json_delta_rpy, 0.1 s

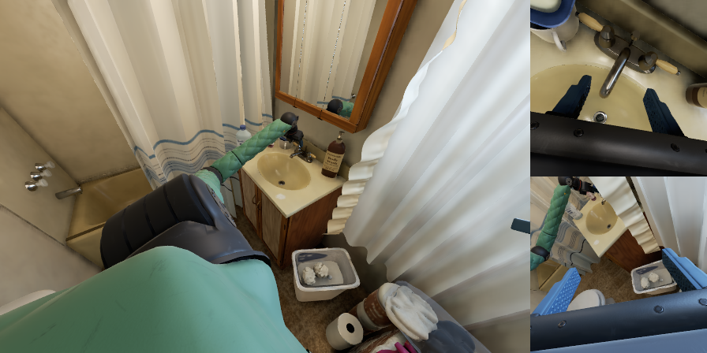R 613 -52 1212, 22 82 -53, 83 -44 -33, 110. L 778 771 925, 48 14 -86, 29 -96 0, 71. Camera 101 72 1496, 41 63 -66, 84 -54 0

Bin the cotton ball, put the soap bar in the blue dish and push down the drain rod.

{"right": {"position": {"x": 0.0, "y": 0.2, "z": 0.0}}, "left": {"position": {"x": -20.6, "y": -8.1, "z": 4.2}, "rotation": {"roll": 0.1, "pitch": 0.9, "yaw": 0.3}, "grip": 0.82}}
